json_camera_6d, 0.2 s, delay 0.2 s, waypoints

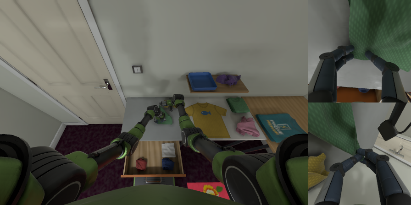R 69 25 1021, -76 19 62, -65 -19 -74, 0, tips 0 -1 143, 12 2 146, -12 5 146. L 53 187 1015, -3 57 82, 100 1 2, 26, tips 0 22 146, 12 -21 146, -12 -21 146. Base. Head 0 55. Camera 1757, 0 -57 -82
{"right": {"position": [0.069, 0.025, 1.021], "rotation": [0.029, 0.963, -0.269, -0.647, -0.187, -0.739], "gripper": 0.000, "thumb": [0.000, -0.001, 0.143], "index": [0.012, 0.002, 0.146], "middle": [-0.012, 0.005, 0.146]}, "left": {"position": [0.053, 0.187, 1.015], "rotation": [-0.003, -0.823, 0.567, 1.000, 0.014, 0.024], "gripper": 0.026, "thumb": [0.000, 0.022, 0.146], "index": [0.012, -0.021, 0.146], "middle": [-0.012, -0.021, 0.146]}, "base": [0.000, 0.000, 0.000], "head": [-0.001, 0.959]}

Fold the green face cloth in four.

{"right": {"position": [0.069, 0.024, 1.021], "rotation": [0.030, 0.963, -0.269, -0.647, -0.187, -0.740], "gripper": 0.000, "thumb": [0.000, 0.025, 0.125], "index": [0.012, -0.019, 0.133], "middle": [-0.012, -0.018, 0.133]}, "left": {"position": [0.053, 0.190, 1.018], "rotation": [-0.002, -0.823, 0.568, 1.000, 0.014, 0.025], "gripper": 0.026, "thumb": [0.000, 0.022, 0.146], "index": [0.012, -0.021, 0.147], "middle": [-0.012, -0.022, 0.146]}, "base": [0.000, 0.000, 0.000], "head": [-0.002, 0.959]}
